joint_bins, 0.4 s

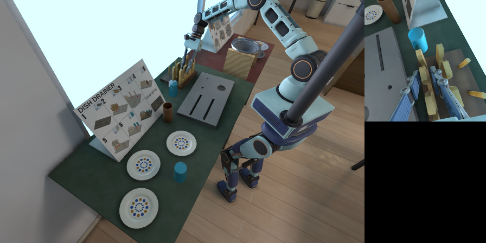R joints -4 61 16 68 20 64 62, 563 273 109, -28 47 -84, 86 52 0, 28. Torso joints 404. Base. Camera -308 780 796, 55 -33 -77, -46 -89 4

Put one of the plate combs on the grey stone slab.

128 130 128 127 128 127 127 52 128 128 128 128
